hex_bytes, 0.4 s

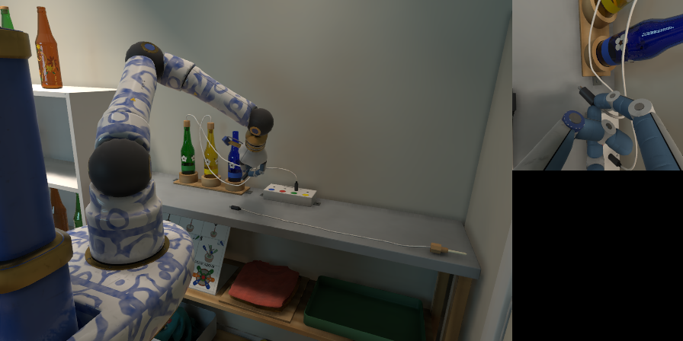R -16 321 1069, -12 75 65, 77 -35 54, 14, tips 0 28 102, 8 -1 143, -8 0 143. Base. Camera 424, 1 28 96, 100 -2 0

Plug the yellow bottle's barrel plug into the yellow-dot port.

4F7B2E6F06647723FAEC8800800800800800800800800800800800800
